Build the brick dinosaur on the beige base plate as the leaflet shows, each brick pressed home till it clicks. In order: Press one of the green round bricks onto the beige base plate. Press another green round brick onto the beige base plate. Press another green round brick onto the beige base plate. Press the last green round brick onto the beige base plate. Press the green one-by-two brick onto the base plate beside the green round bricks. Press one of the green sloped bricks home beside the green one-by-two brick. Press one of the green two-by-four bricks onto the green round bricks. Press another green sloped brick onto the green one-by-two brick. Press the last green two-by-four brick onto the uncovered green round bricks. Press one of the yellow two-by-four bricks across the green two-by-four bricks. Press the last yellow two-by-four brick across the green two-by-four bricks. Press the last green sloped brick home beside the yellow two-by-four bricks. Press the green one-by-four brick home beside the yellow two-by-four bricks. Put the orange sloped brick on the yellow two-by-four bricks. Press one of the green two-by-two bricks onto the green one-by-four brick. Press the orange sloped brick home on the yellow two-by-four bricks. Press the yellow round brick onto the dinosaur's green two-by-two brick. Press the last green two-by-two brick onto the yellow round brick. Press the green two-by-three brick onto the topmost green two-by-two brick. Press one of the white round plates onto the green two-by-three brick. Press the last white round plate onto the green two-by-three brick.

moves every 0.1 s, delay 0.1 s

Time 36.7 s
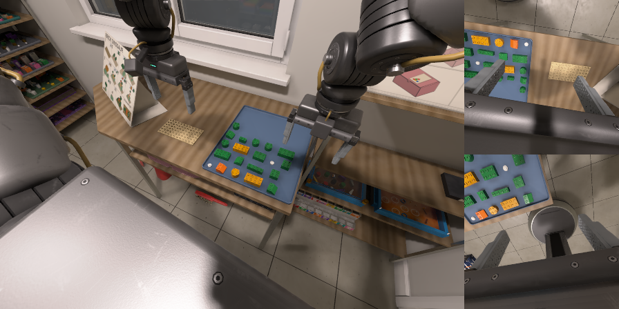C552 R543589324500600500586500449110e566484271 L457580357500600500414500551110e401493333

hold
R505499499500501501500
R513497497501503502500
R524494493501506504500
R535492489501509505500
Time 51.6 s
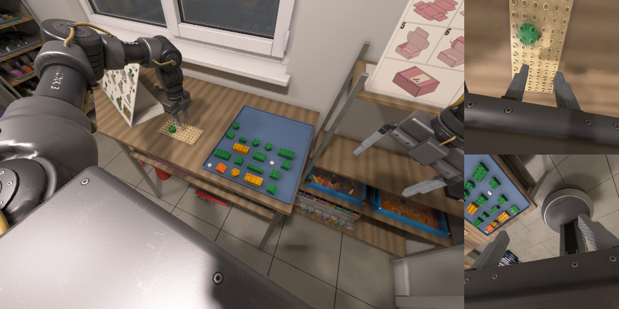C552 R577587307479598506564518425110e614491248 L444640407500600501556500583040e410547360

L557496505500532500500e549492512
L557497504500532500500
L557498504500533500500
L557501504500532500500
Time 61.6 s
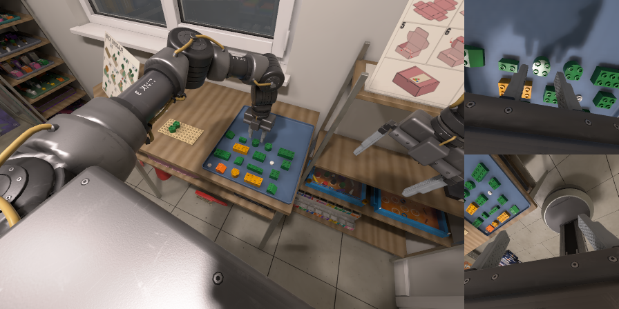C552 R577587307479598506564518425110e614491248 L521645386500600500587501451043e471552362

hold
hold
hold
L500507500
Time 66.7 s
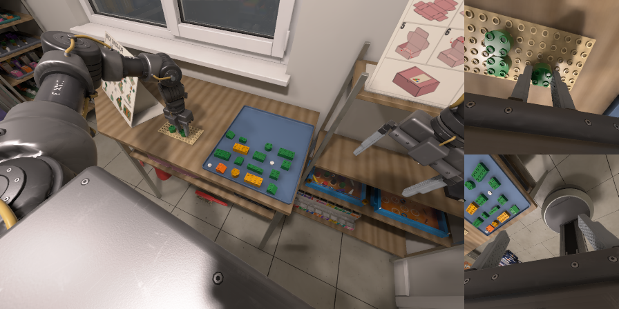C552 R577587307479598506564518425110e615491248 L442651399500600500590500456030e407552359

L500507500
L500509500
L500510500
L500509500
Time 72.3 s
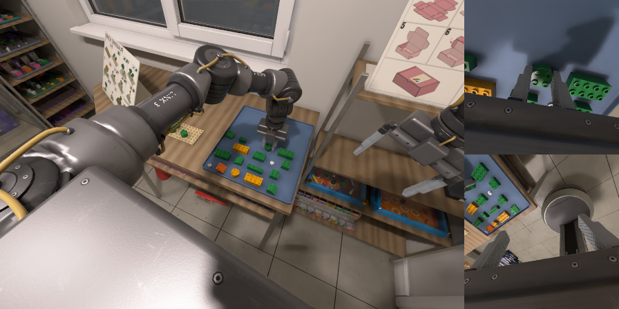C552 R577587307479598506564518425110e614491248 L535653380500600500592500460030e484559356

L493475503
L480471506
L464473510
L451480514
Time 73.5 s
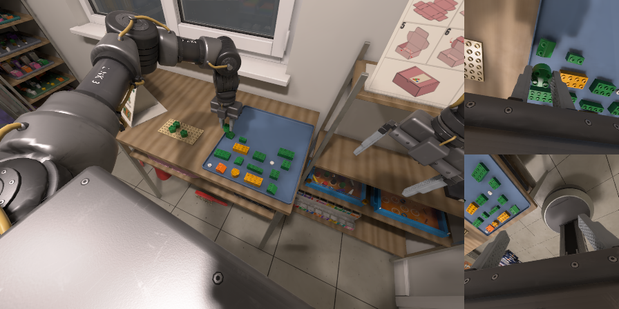C552 R577587307479598506564519425110e615491248 L488637393500600500591500459030e438545366

L441501517500501500500
L442502517
L445503516
L449505515
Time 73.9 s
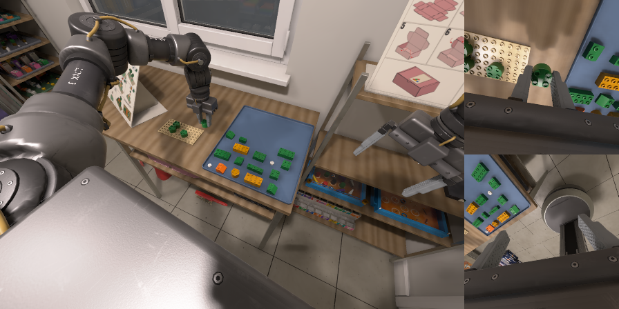C552 R577587307479598506564518425110e615491248 L465637400501600500591499458030e422545363

L459508512500501501500
L470513509
L482515506
L492515503
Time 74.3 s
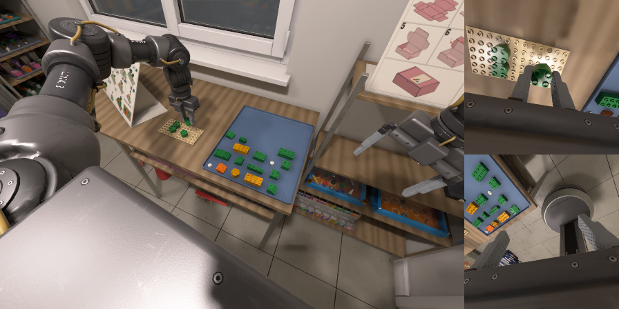C552 R577587307479598506564518425110e615491248 L448640405500600500590500457030e414547361

L498512500
hold
hold
L500499500
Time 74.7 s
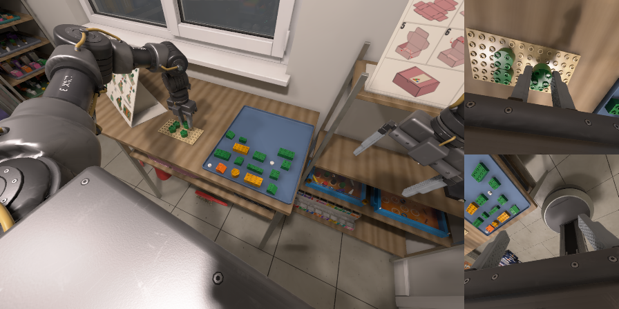C552 R577587307479598506564518425110e615491248 L446645406500600500590500457030e413550361

hold
L500500500
L500504501
L501508502
L501511501
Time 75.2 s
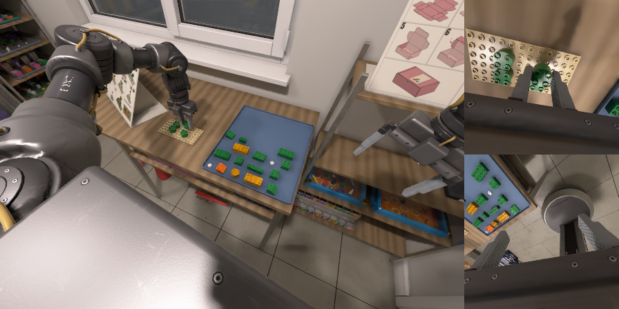C552 R577587307479598506564518425110e615491248 L446646406500600500590500457030e413550361

L500511500
L500510499
L500508499
L500506499
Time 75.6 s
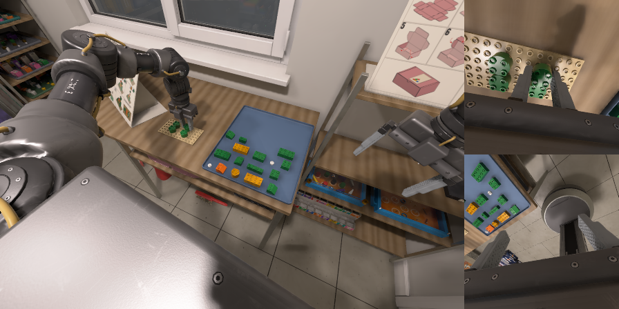C552 R577587307479598506564518425110e615491248 L446650406500600500590500457030e415552361

L500504500
L500505500
L500506500
L500509500
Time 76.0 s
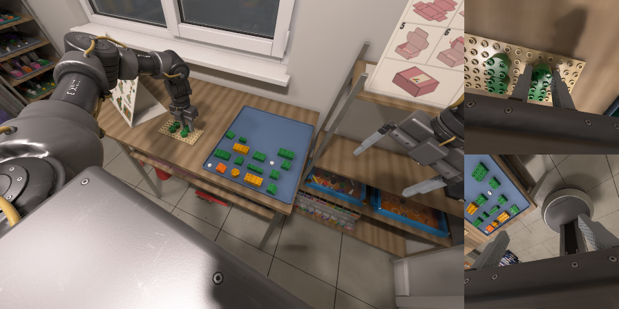C552 R577587307479598507564519425110e615491249 L446651406500600500590500457030e415554362

L500510500
L500509500
hold
hold
L500504500e501498500
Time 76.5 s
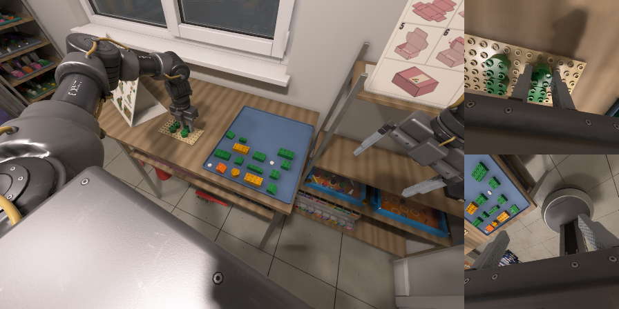C552 R577587307479598507564519425110e615491249 L446652407500600500590500457030e415554363

L500501501500500500510
L500500501
hold
hold
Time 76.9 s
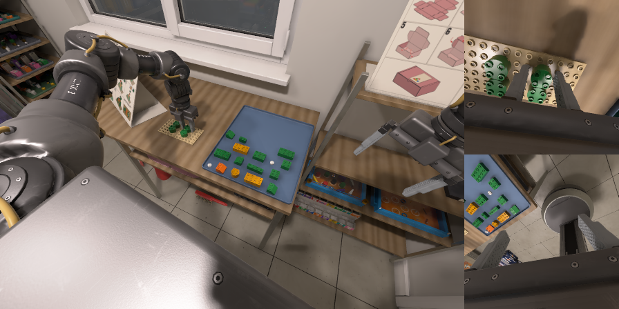C552 R577587307479598506564518425110e614491248 L446652406500600500590500457040e415553361

L500497499
L500490499
L502482499
L512476497
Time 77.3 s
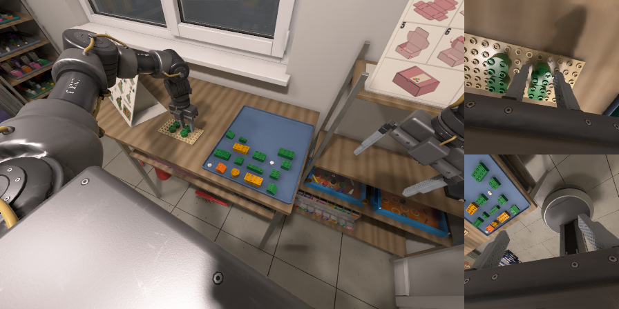C552 R577586307479598506564518425110e614491248 L446650406500600500590500457040e415552362

L525474493
L541478488
L551485486500500500503
L556491484
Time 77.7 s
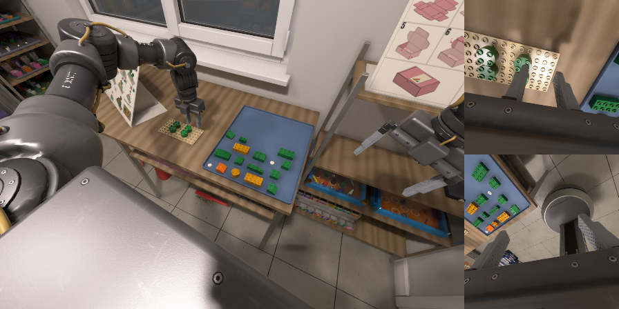C552 R577586307479598506564518425110e615491248 L457641403500600501590500457040e417547362

L556494484
L556497484e540498506
L556499484e542498505
L556500484500501500500
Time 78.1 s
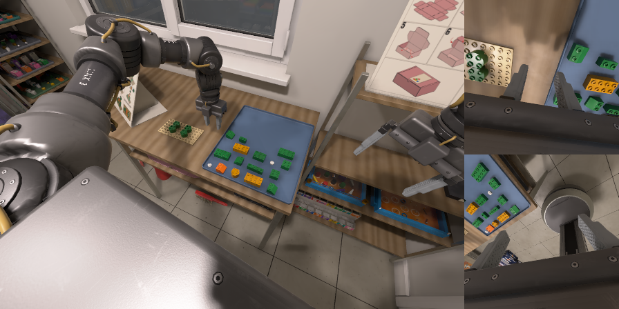C552 R577586307479598506564518425110e615491248 L479639397500600500590500457043e430546365

L554502485
L548504486
L542506488
L533510491
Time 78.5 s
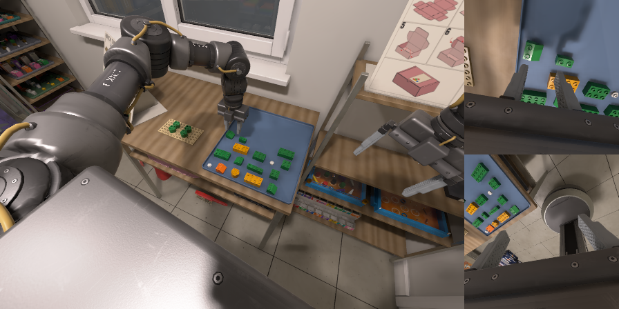C552 R577587307479598506564518425110e614491248 L499640391499600500590501456043e447547366

L524513493500501499500
L512514496
L504513499
L500509500500500500500
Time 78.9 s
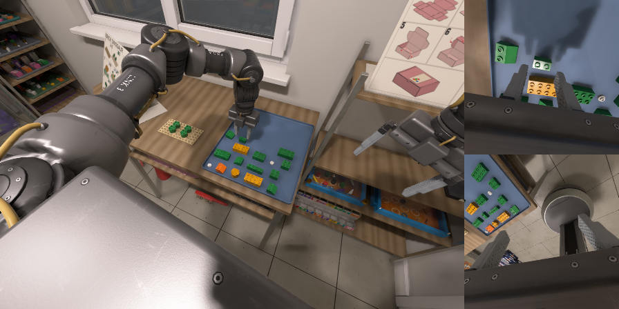C552 R577587307479598506564518425110e614491248 L507645389500600500590500456043e456551365

hold
hold
hold
L500507500
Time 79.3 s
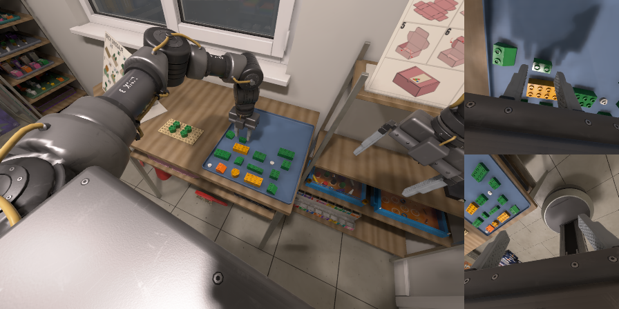C552 R577587307479598506564518425110e614491248 L507646389500600500590500456043e457552365

L499514500
L499516500
L500513500
L501507500500501500500
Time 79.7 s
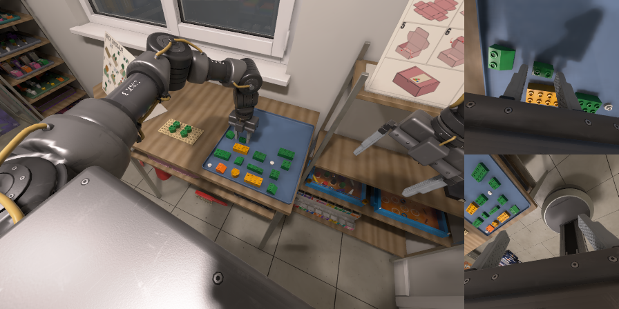C552 R577587307479598506564518425110e615491248 L507651389500600500590500456043e458555364

L500504499500501500460
L500501500500500500460
L500501500500500500460
L500500500500500500464
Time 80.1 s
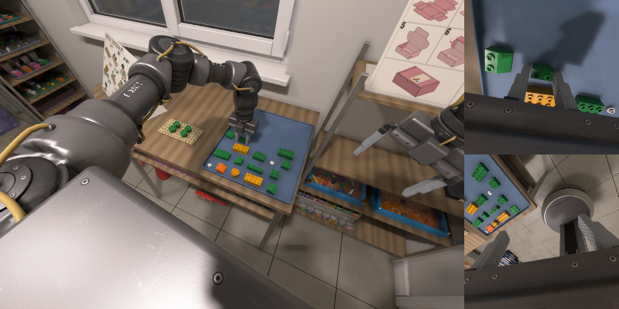C552 R577587307479598506564518425110e614491248 L507652389500600500589500455031e458556364

hold
hold
L500498500
L500491500
L498481500
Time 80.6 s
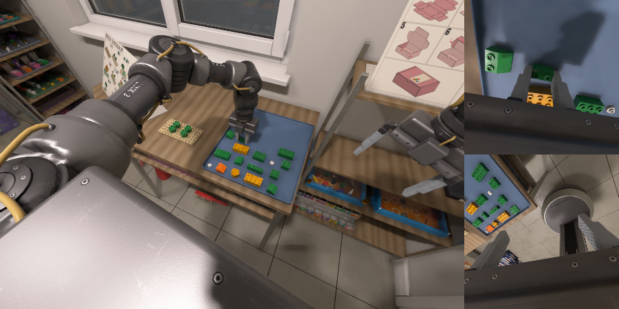C552 R577587307479598506564518425110e614491248 L507652389500600500589500455030e458556364

L488473503
L476471506500501500500
L460476511499507500500
L450483514499515500500e457481502
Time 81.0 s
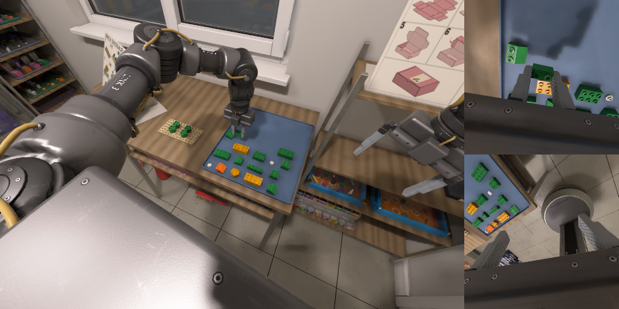C552 R577587307479598506564519425110e614491248 L501642391500600501589500454030e452551365

L444489516500522500500
L443492516500526500500
L443494515500527500500
L443495515500528500500
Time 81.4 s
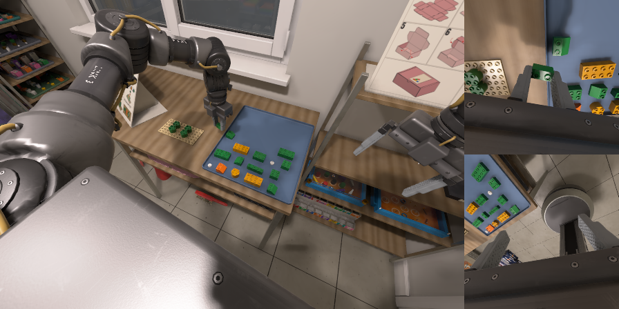C552 R577587307479598506564518425110e615491248 L480638397500600500571500430030e436544365

L442496516500528501500
L442498516500528501500
L442499516500528500500
L443500516500528500500e468501491
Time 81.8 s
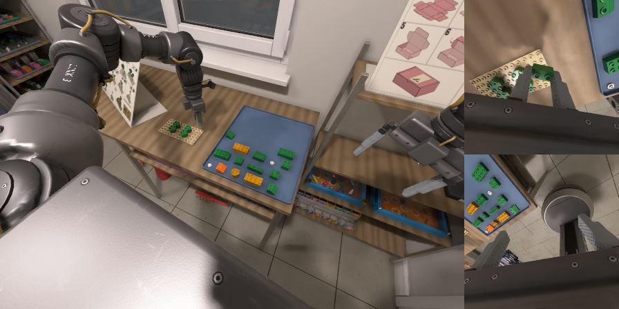C552 R577587307479598506564518425110e615491248 L457637403500600500540500408030e421542363

L444501516500528500500e473507492
L446503515500528501500e477509493
L451505514500529500500e482505494
L457506512501529500500
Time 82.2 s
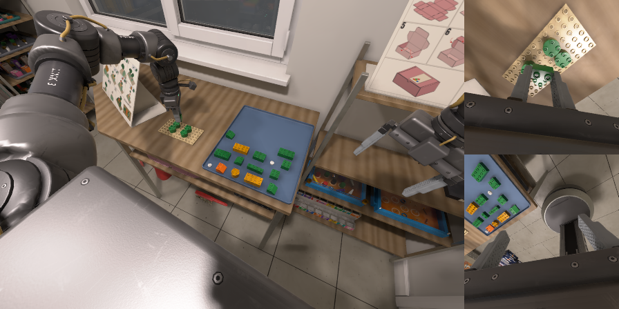C552 R577587307479598506564518425110e615491248 L436637409500600500504500400030e410544360

L467510509501529500500
L478514506500527501500
L489516503500522501500
L496514501500516500500
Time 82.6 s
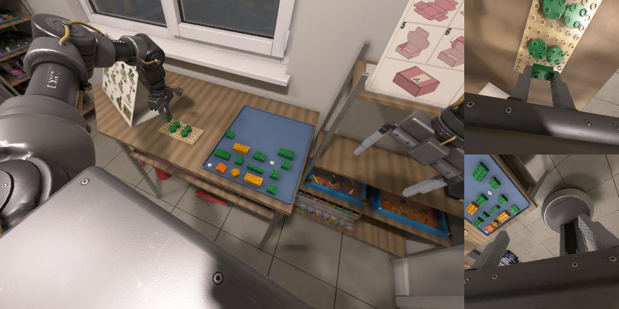C552 R577586307479598507564518425110e615491248 L424642412500600500467500406030e407545359

L500508500500509500500
hold
hold
L500500499
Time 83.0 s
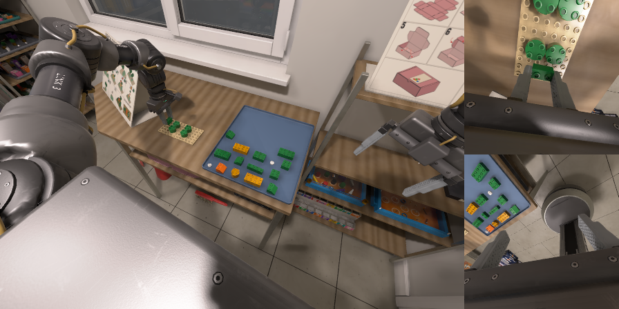C552 R577587307479598506564518425110e615491248 L423645412500600500456500410030e408547359

hold
L500502500
L500506500
L500510500500501500500
L501511500
